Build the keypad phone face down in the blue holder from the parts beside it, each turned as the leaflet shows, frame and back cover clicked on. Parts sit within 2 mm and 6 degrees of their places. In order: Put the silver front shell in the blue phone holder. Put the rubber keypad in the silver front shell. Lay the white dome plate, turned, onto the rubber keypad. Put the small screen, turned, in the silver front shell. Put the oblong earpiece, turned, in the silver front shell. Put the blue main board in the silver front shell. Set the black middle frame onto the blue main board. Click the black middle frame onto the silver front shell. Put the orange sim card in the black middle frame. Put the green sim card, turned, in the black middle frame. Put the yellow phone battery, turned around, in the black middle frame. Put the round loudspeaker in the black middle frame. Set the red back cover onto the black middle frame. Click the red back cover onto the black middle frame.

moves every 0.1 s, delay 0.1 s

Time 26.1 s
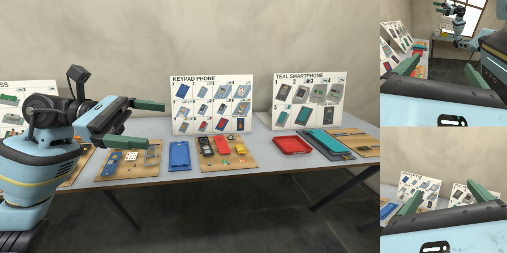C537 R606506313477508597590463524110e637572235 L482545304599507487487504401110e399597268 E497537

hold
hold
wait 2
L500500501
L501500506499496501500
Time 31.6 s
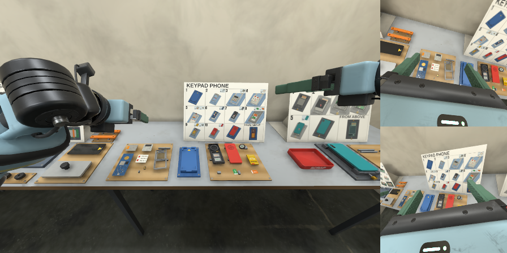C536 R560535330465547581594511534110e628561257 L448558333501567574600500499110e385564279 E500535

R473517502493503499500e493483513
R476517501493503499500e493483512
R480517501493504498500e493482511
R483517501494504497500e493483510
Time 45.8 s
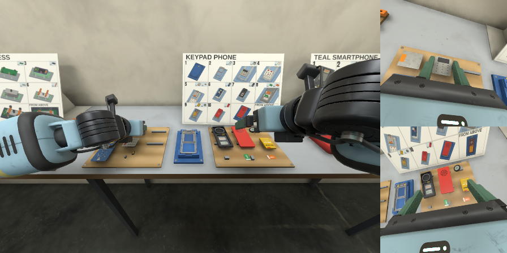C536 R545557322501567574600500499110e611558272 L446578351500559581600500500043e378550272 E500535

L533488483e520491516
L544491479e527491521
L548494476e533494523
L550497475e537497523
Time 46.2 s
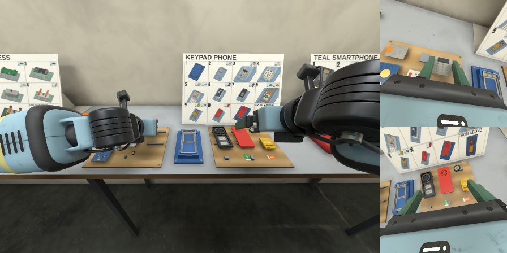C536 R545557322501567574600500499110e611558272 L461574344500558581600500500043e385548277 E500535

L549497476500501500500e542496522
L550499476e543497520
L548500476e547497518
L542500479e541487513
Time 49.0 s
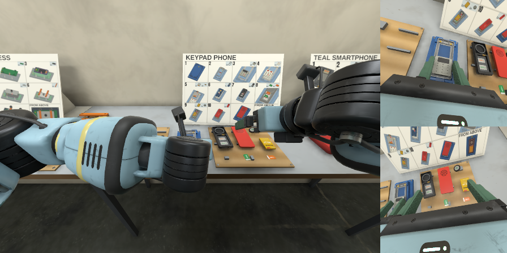C536 R545557322501567574600500499110e611558272 L495576327501558581600500499043e418542291 E500535

L499500499
hold
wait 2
L501500500
L502500500
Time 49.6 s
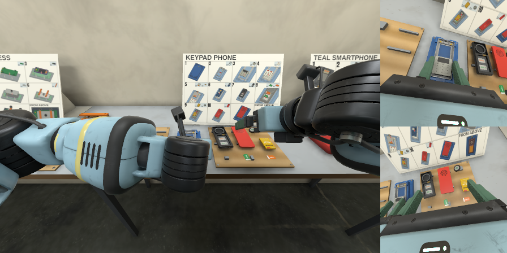C536 R545557322501567574600500499110e611558272 L495576326501558581600500499043e418542291 E500535

L501500500
L499500500
hold
hold
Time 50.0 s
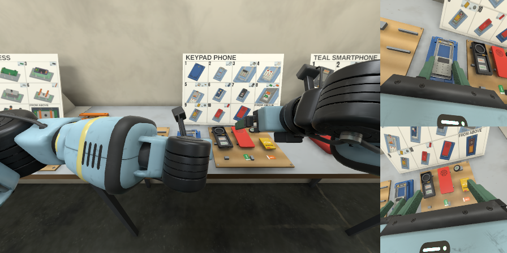C536 R545557322501567574600500499110e611558272 L495576326501558581600500499043e418542291 E500535

hold
L500501500500500500508
hold
L500500500
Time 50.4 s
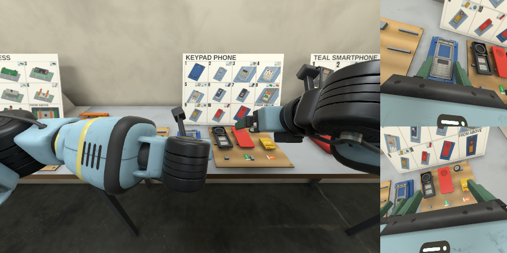C536 R545557322501567574600500499110e611558272 L495577326501558581600500499051e418542291 E500535

hold
L500497500
L500494500
L500494500
L500497500
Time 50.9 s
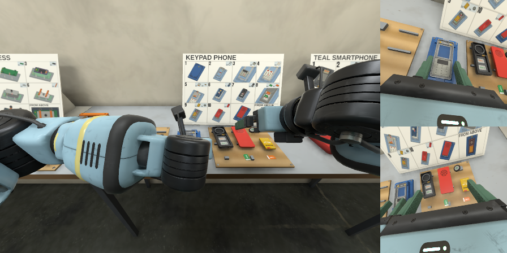C536 R545557322501567574600500499110e611558272 L495575326501558581600500499051e418541291 E500535

hold
hold
L497495500
L491490501
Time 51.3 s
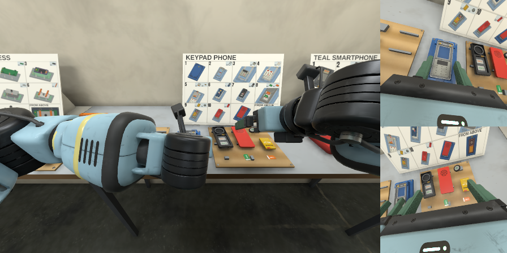C536 R545557322501567574600500499110e611558272 L495574326501558581600500499051e418541291 E500535

L478490503
L466494506500500500511
L456497508e454497485
L451499508
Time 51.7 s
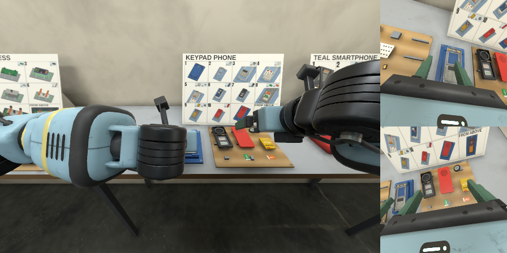C536 R545557322501567574600500499110e611558272 L481571329501558581600500499062e404540287 E500535

L448501508500501501500
L448503508
L449503509500501500500e451504468
L451503508e457504467
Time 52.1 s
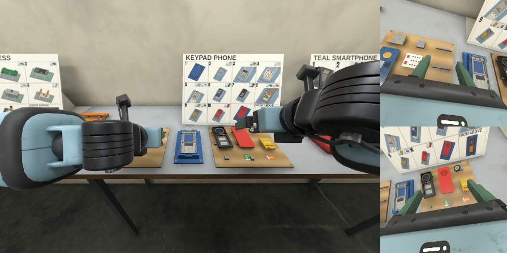C536 R545557322501567574600500499110e611558272 L462572332501558581600501498062e387542279 E500535

L458504507e466506471
L467505505e475504476
L479506504
L488507502
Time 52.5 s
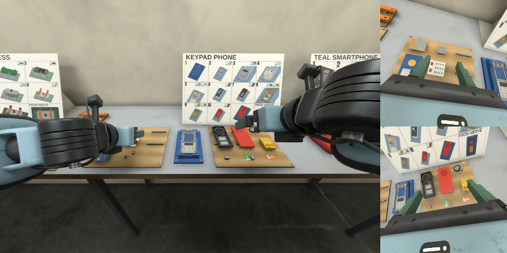C536 R545557322501567574600500499110e611558272 L445573335502558581600500497062e372543266 E500535

L495506501
hold
hold
L500505500500500500496
L500510500
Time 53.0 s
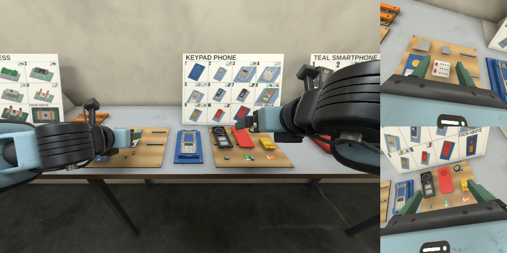C536 R545557322501567574600500499110e611558272 L443575335502558581600500497062e370545264 E500535

L500512500
L500510500
L500507500
L500504500
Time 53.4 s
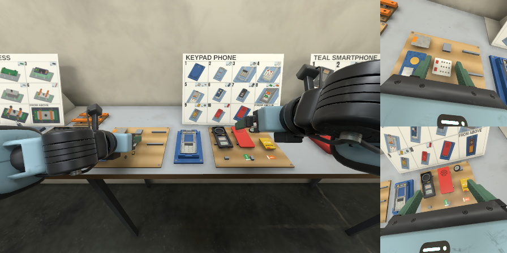C536 R545557322501567574600500499110e611558272 L443580335502558581600500497058e370547264 E500535

hold
hold
hold
L501501500501501500500
L501501500501501500485
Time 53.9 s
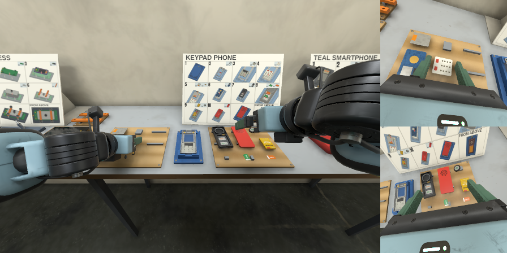C536 R545557322501567574600500499110e611558272 L443580335502558581600500497058e370547264 E500535

hold
hold
hold
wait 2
L503493499500501500500
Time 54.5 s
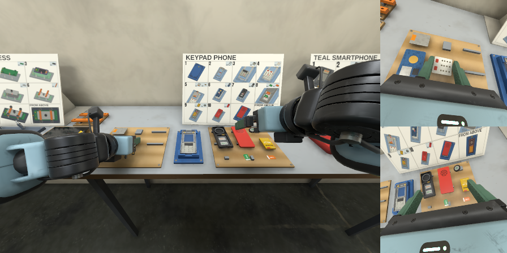C536 R545557322501567574600500499110e611558272 L444581335503558582600500496045e370548264 E500535

L507487498500504500500
L518487497500511500500
L527490496500517500500e500493500
L532492495500523500500
